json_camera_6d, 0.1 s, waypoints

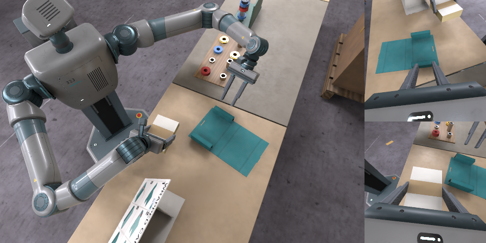R -91 49 983, 30 -17 94, 91 35 -22, 105. L 210 -97 1042, -37 81 46, -78 -53 32, 45. Base. Camera 1855, -4 -47 -88
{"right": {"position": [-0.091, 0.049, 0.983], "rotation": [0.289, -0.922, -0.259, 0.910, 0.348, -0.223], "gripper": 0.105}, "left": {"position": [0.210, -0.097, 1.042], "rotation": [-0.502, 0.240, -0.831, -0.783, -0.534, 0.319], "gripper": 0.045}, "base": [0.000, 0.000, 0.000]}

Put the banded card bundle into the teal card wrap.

{"right": {"position": [-0.044, 0.036, 0.985], "rotation": [0.320, -0.908, -0.271, 0.888, 0.387, -0.248], "gripper": 0.099}, "left": {"position": [0.209, -0.097, 1.041], "rotation": [-0.504, 0.237, -0.831, -0.777, -0.543, 0.317], "gripper": 0.045}, "base": [-0.001, -0.001, 0.000]}
